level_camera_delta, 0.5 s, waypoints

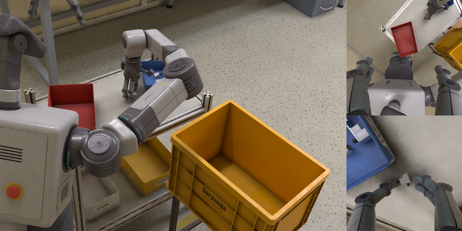R -73 1200 1421, 0 100 -2, -29 -2 -96, 37, tips 0 -26 145, 12 25 146, -12 31 146. L -285 746 1201, 0 100 0, 99 0 -16, 126, tips 0 75 145, 12 -74 147, -12 -74 147. Camera 1879, 5 68 73, 100 -7 0

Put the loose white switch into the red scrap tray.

R501505499500500500501t500500500i500500500m500500500 L500500500
